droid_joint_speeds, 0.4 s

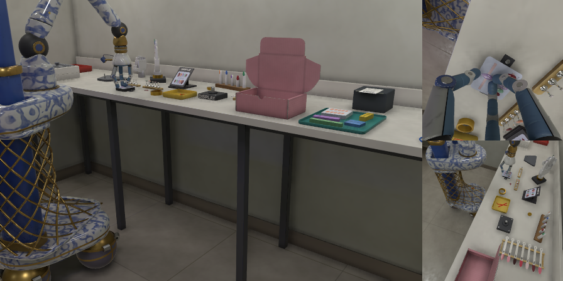R joints 32 24 -4 119 3 37 -14, 382 -223 832, 0 1 -100, 92 -39 0, 17, tips 0 -34 148, 8 4 147, -7 4 147. Torso joints 469. Base. Camera -1387 -1100 1153, 92 23 -30, 24 -97 -1

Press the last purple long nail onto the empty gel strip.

[0.00, -0.03, 0.00, -0.01, 0.00, 0.04, 0.00, 0.88, 0.000, 0.000, 0.000, 0.000, 0.000, 0.000, 0.000, 0.000, 0.000, 0.000, 0.000, 0.000, 0.000]
